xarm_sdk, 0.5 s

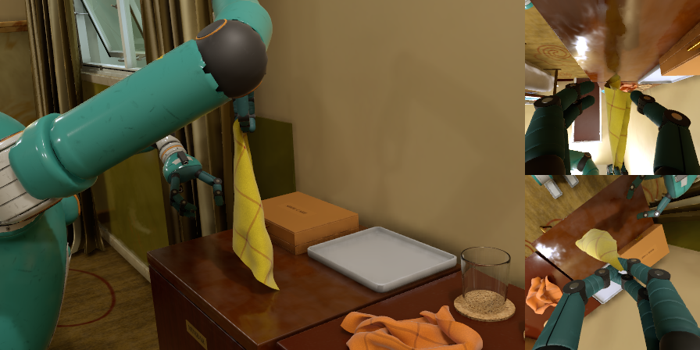R 493 -96 322, 16 26 -95, 48 82 31, 0, tips 0 0 144, 12 8 145, -12 2 147. L 476 90 124, 5 -82 -58, 100 1 8, 51, tips 0 34 146, 12 -33 147, -12 -33 147. Base. Camera -37 -1070 520, 48 84 -26, 85 -51 -7
right.set_servo_cartesian([492.9, -96.5, 321.9, 162.2, 0.2, 149.4])
right.set_gripper_position(0)
right.move_thumb(0.0, -0.3, 143.9)
right.move_index(11.5, 8.5, 144.7)
right.move_middle(-11.5, 2.4, 147.0)
left.set_servo_cartesian([476.3, 90.0, 123.8, 172.4, 54.4, 84.1])
left.set_gripper_position(341)
left.move_thumb(0.0, 34.5, 145.8)
left.move_index(11.5, -33.2, 146.7)
left.move_middle(-11.5, -33.4, 146.6)
base.move(0.0, 0.0, 0.0)

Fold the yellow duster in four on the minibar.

right.set_servo_cartesian([498.0, -94.4, 322.8, 162.8, 5.4, 165.1])
right.move_thumb(0.0, 11.3, 137.3)
right.move_index(11.5, 2.1, 142.0)
right.move_middle(-11.5, -10.4, 140.9)
left.set_servo_cartesian([476.3, 90.0, 124.1, 172.3, 54.4, 84.1])
left.set_gripper_position(343)
left.move_thumb(0.0, 34.4, 145.9)
left.move_index(11.5, -32.9, 146.7)
left.move_middle(-11.5, -33.8, 147.1)
